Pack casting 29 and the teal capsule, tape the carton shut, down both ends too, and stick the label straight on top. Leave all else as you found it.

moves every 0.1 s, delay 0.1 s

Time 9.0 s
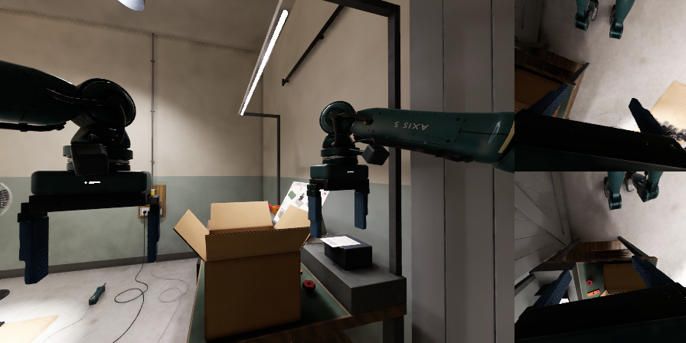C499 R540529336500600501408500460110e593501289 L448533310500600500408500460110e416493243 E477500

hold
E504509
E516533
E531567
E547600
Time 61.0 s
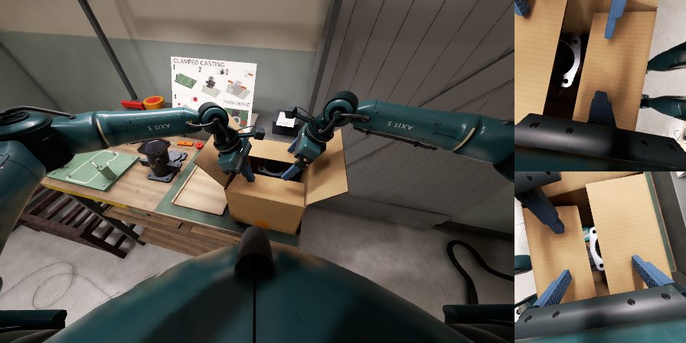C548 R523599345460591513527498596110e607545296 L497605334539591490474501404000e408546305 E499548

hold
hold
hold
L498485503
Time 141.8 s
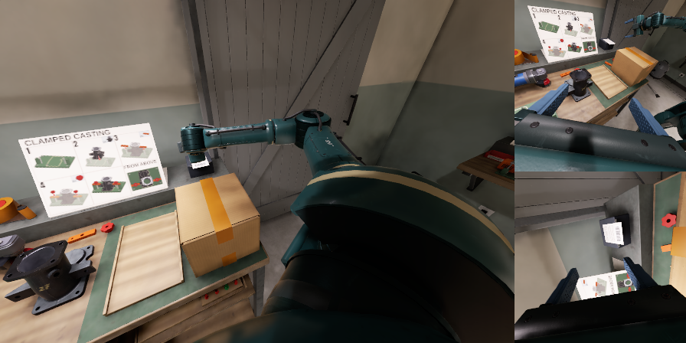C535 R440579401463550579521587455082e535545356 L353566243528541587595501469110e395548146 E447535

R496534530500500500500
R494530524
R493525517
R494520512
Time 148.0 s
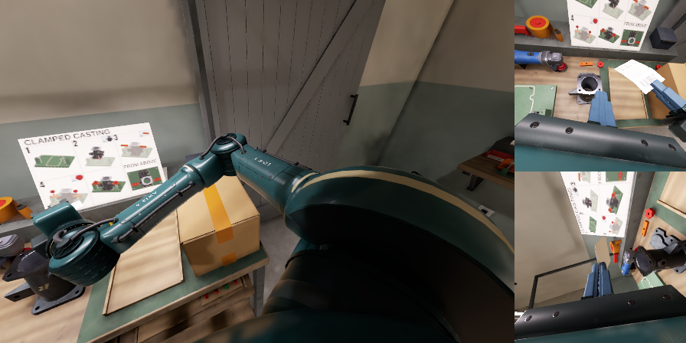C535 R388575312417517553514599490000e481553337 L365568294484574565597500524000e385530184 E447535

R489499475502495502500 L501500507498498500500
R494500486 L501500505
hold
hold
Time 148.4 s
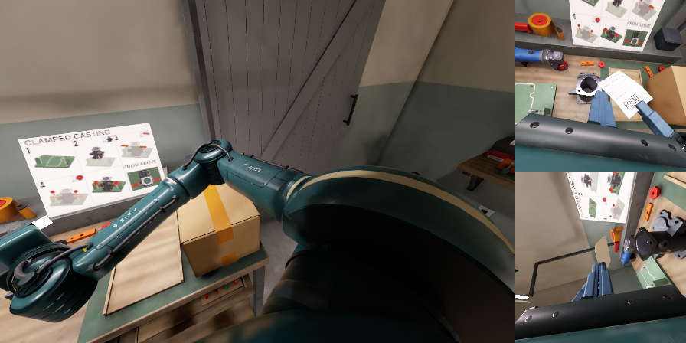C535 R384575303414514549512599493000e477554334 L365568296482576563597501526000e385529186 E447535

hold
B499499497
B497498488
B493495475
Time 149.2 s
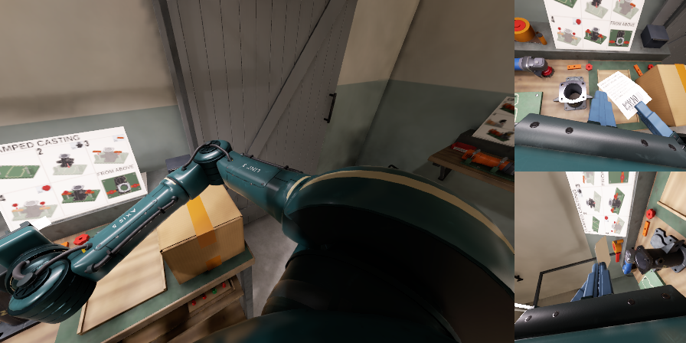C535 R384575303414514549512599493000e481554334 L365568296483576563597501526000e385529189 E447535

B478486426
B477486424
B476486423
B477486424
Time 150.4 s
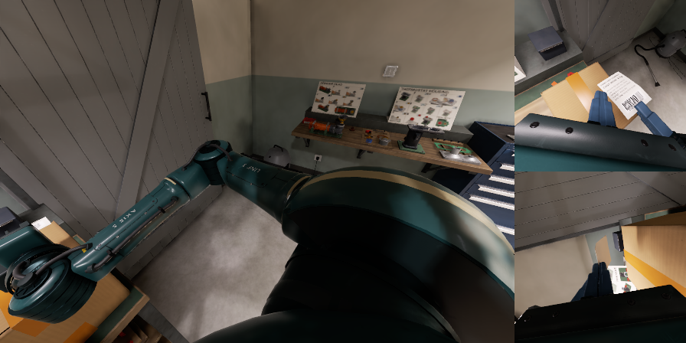C535 R384575303414514549512599493000e477554334 L365568296482576563597501526000e384529186 E447535

hold
hold
hold
E501500
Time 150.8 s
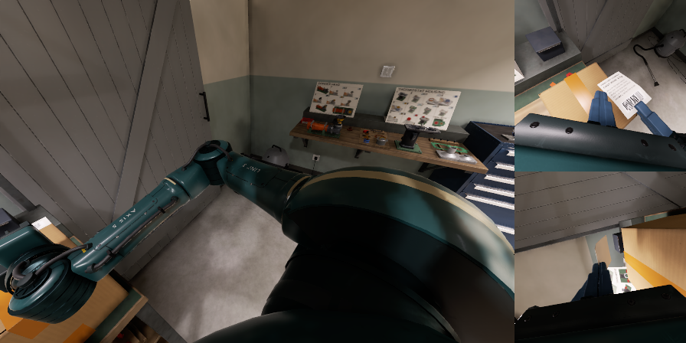C535 R384575303414514549512599493000e477554334 L365568296482576563597501526000e385529186 E447535

E512501
E536502
E569504
E602505
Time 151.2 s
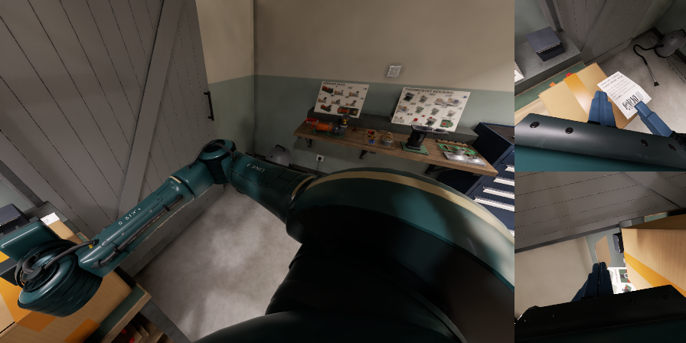C535 R390575312418514555511599492000e485554335 L371568306487576564598501518000e382529195 E451536

E628506
E644507
E647508
E638507
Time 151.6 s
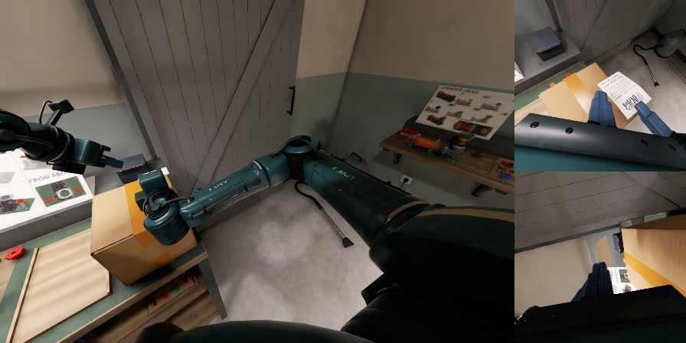C537 R447574356457514589506599488000e541553328 L428567361522576562594501466000e381529260 E482537

E618506
E587505
E552503
hold
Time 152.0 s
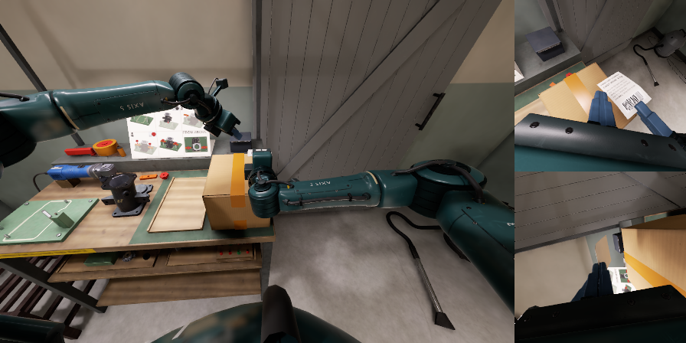C538 R508574366501514599500599486000e580553300 L493567379547576546570501428000e406528309 E508539

hold
hold
hold
hold
hold
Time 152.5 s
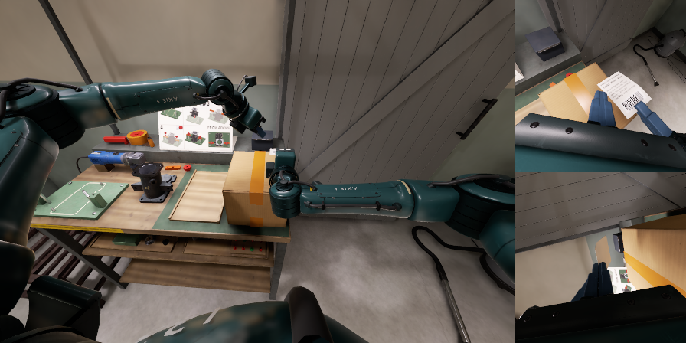C539 R520574365509514599499599486000e586553293 L506567379550576542563501422000e413528317 E513539

R498515501502499500500
R496531502503498500500 L501502500
R494539502504498500500 L507513503
R494538501504497500500e492521498 L513525506500499500500
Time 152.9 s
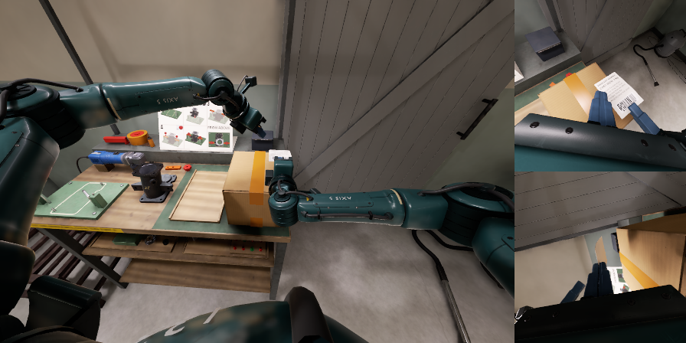C539 R519582365508511599499599489000e585557293 L506567380551575542563501422000e414528317 E513539

R495534501503498500500e493517498 L519534507
R497527501503498500500e494514498 L521537508500498500500
R497521501 L519535507
R498515501501499500500 L516530506
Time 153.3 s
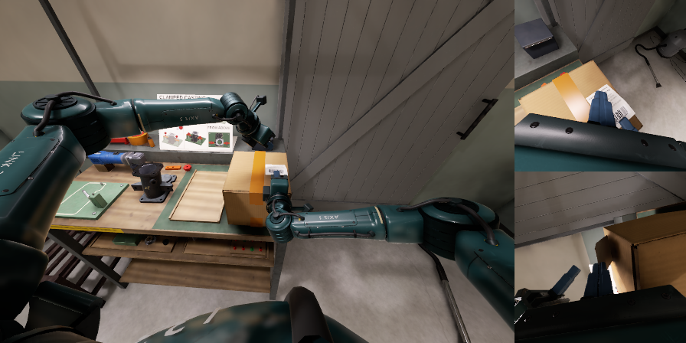C539 R517596366505506600499600494000e581566292 L515583383549576543565500424000e423534321 E513539

R498508500 L512524505500499500500
L510518504
L506510502
hold
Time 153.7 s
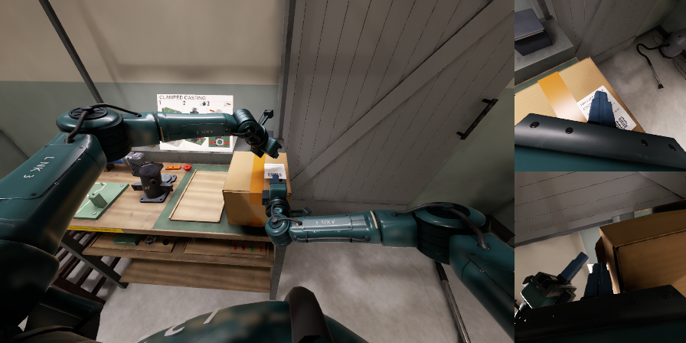C539 R516598366504505600499600495000e580567292 L519591385549576543566500424000e428538323 E513539

hold
hold
hold
R502500500500501500500 L500514501
L500527501
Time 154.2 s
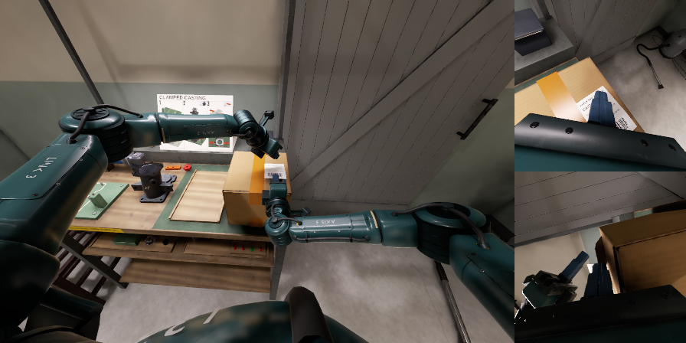C539 R516598366504506600499600495000e580567292 L520592385549576543565500424000e428538323 E513539

R503501500500502500500 L499531501
L499524501
R501500500 L499519501
L500516500
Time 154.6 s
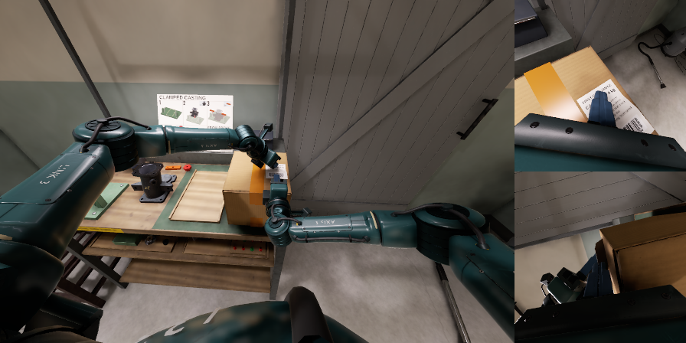C539 R518598367507505600500600495000e580568292 L520602385550575544565500424000e429544324 E513539

L499516500
hold
hold
hold
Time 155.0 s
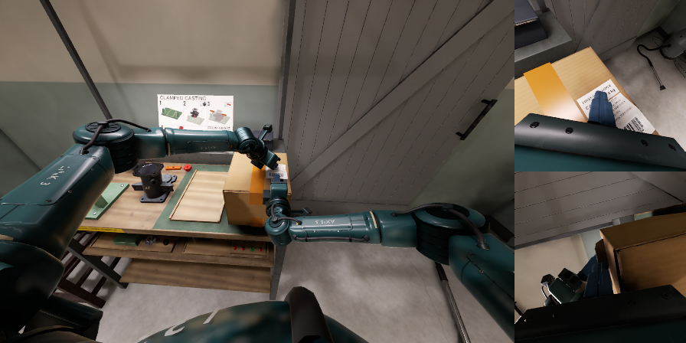C538 R518598367507506600500600494000e580568292 L520602386551574544565501424000e428545324 E513539

hold
R500499500501500500513
R500498500
R500498500500500500500
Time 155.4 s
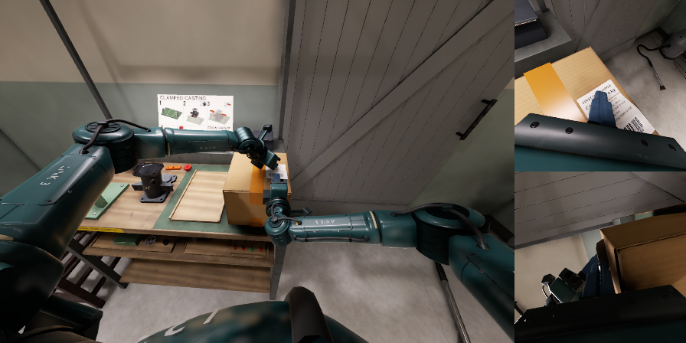C538 R517598366507505600500600495012e580568292 L519602386551574545566501424000e428545324 E513539

R500499502
R501500502
hold
hold
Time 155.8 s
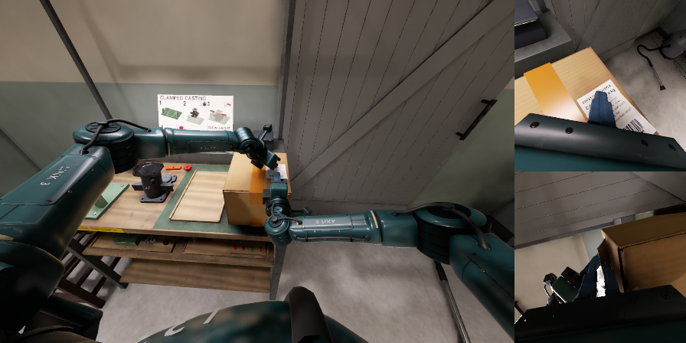C538 R518597366507505600500600495013e581567292 L520602386551574545565501424000e428545324 E513539

hold
hold
hold
R500502504
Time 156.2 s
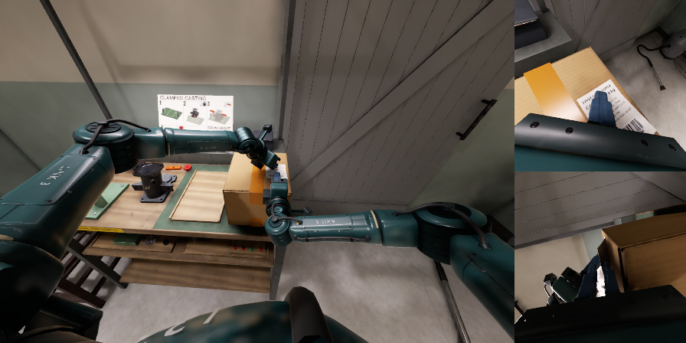C538 R518597366507505600500600495013e581567292 L520602386551574545565501424000e428545324 E513539

R500503504
hold
hold
hold
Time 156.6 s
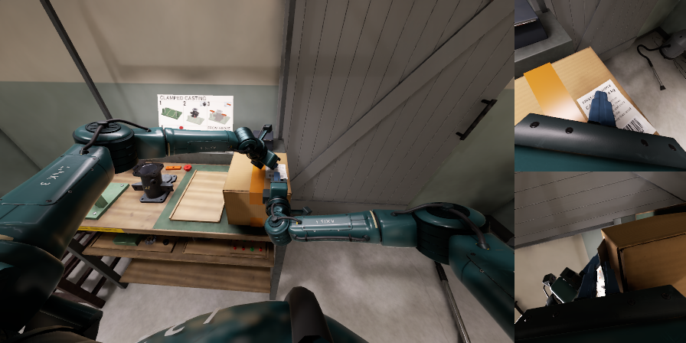C538 R517597367507505600500600495013e580568292 L520602386551574545565501424000e428545324 E513539

R500501496
R500500489
R501500481
R502500476e507499498
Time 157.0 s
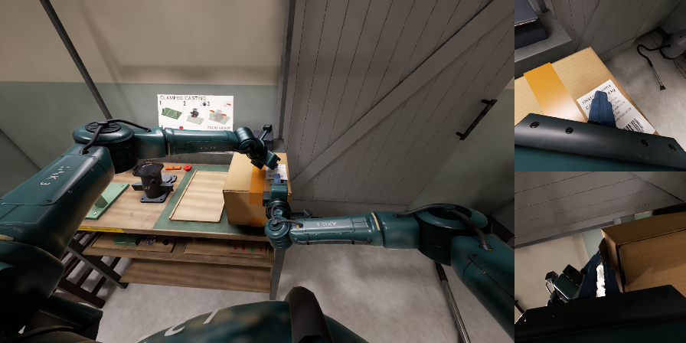C538 R517597362506505600500600495013e582568292 L520602386551574545565501424000e428545324 E513539

R505500473
R508499471
R512500470
R514500471 L500516499
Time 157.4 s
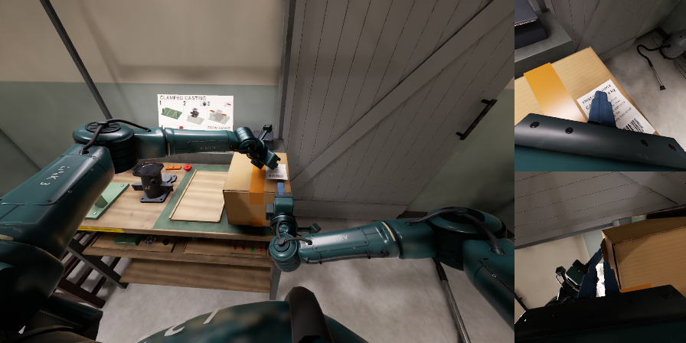C538 R520596350506505600500600495013e585568290 L520602386551574545565501424000e428545324 E513539

R515499472 L499515493e502499501
R515499474e514499493 L499514485
R513499477e511498494 L499514478
R510498480e509499495 L499513473
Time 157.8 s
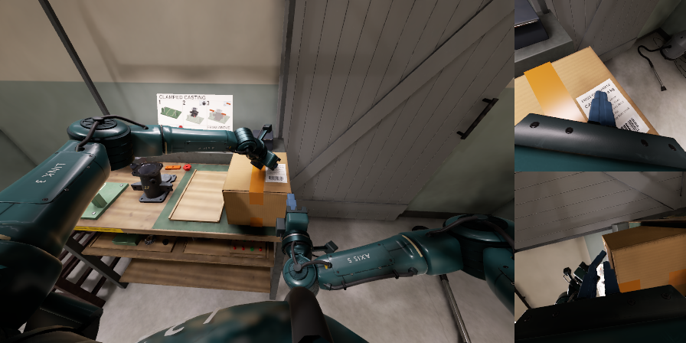C539 R526596336506505600500600495013e593569285 L519602383550573547566502425000e426543323 E513539

R506500488 L499513471
L499512471
L498513473
L498512472
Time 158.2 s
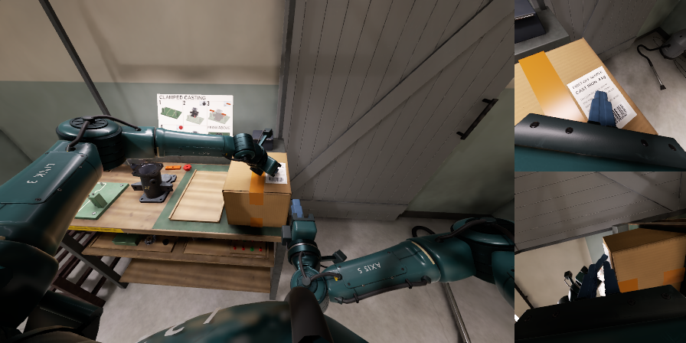C539 R528596333507505600500600495013e594569284 L519602376550573546566502425000e424542322 E513539

L498512473
L499512475
L499512475
L499512475
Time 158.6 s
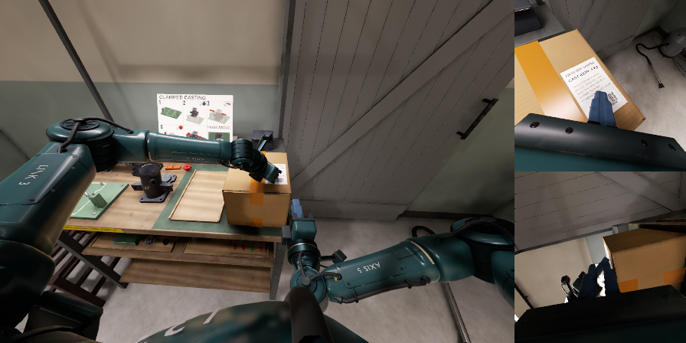C539 R528596333507505600500600495013e594569284 L518602367550574546566502425000e420543321 E513539

L499512481
hold
hold
hold
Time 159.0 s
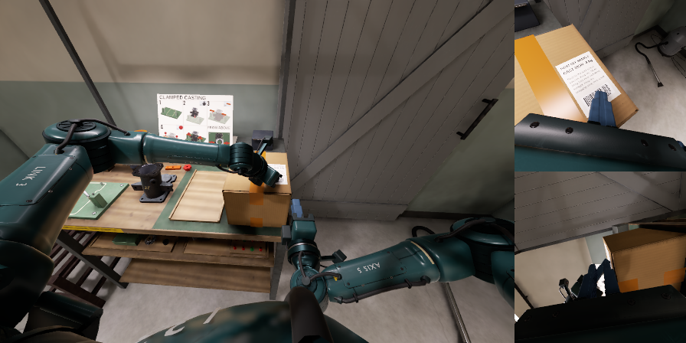C539 R528596333507505600500600495013e594569285 L518602364550574546566502425000e419543321 E513539

hold
hold
R500499499
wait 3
L499505492497500502540
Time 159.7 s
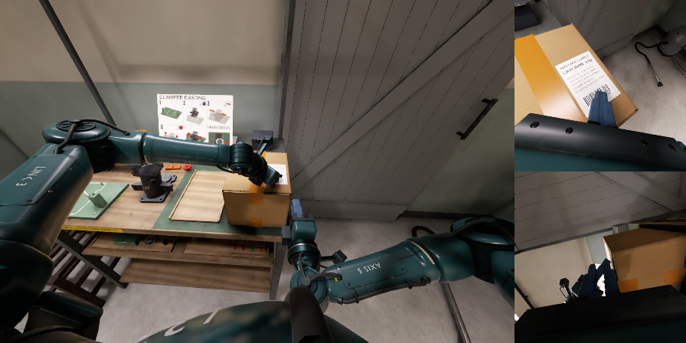C539 R527595333507505600500600495013e594569285 L518602364550574545566502425000e419543321 E513539

L498496490497500502540
L496482489497501501540e496485498
L492466492499500500540e490476495
L484459492500500500538
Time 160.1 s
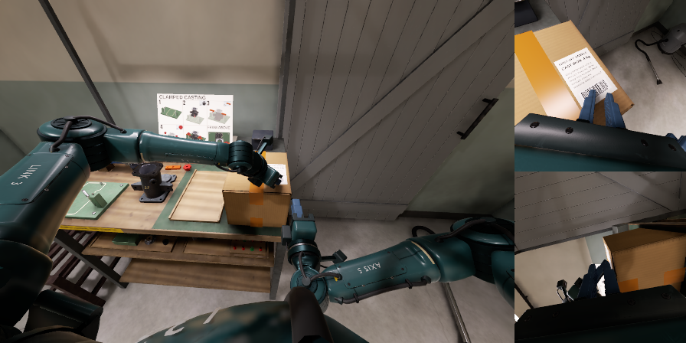C539 R527596333507505600500600495013e594569284 L517597361549575544566501425027e417538319 E513539

L477459491
L475460492
L477465493
L481472494
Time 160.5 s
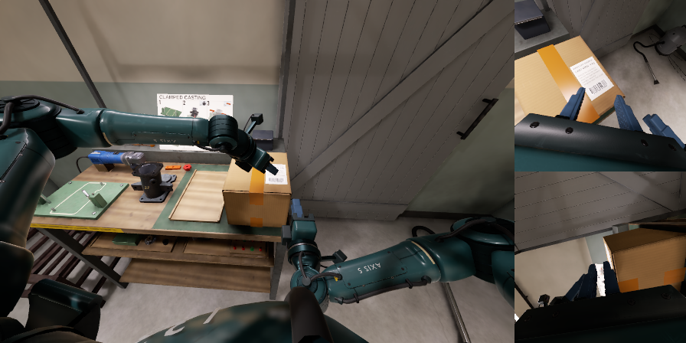C539 R527595333507505600500600495013e594569285 L507580357549575544566501425060e406530313 E513539

L486479496
L492489498
hold
L500500500
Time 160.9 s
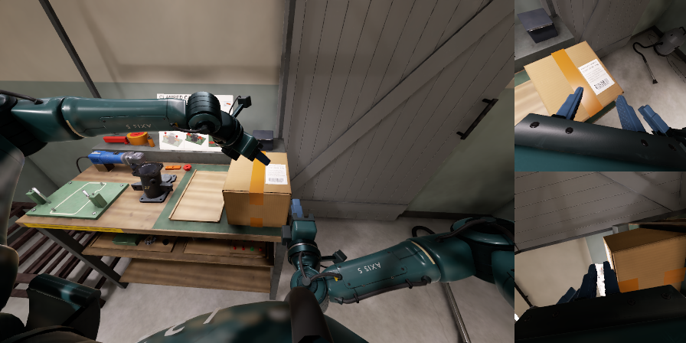C539 R527595333507505600500600495013e594569285 L502573356549575544566501425060e402529311 E513539

hold
R500500499500500500540
R500500499500500500540
R500500500500500500540
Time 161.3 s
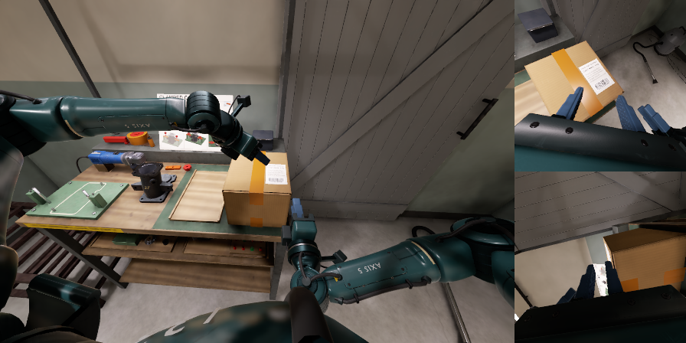C539 R527595333507505600500600495028e594569285 L502573356549576544566501425060e402529311 E513539

R500500500500500500532
hold
hold
hold
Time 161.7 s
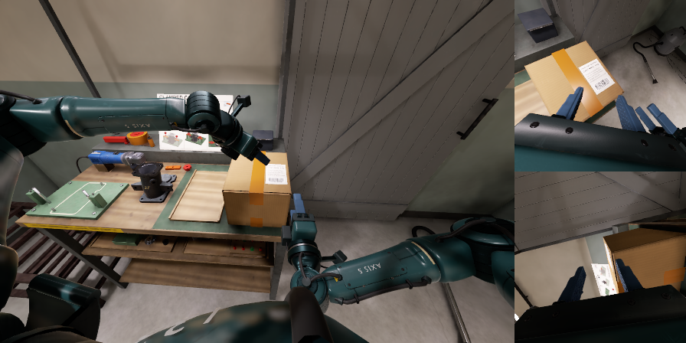C539 R527595333507505600500600495060e594569285 L502573356549575544566501425060e402529311 E513539

hold
hold
hold
hold
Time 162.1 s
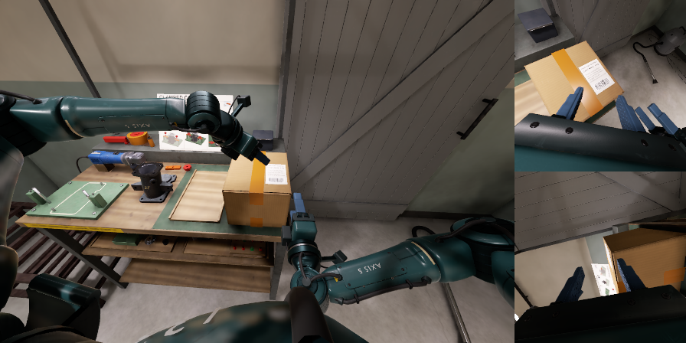C539 R527595333507505600500600495060e594569285 L502573356549576544566501425060e402529311 E513539

hold
hold
hold
hold
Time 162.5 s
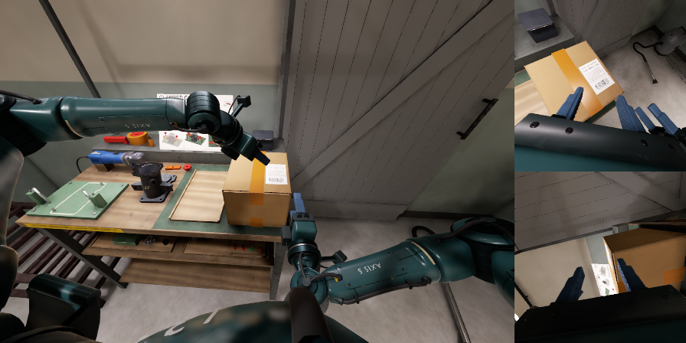C539 R527595333507505600500600495060e594569285 L502573356549576544566501425060e402529311 E513539

done
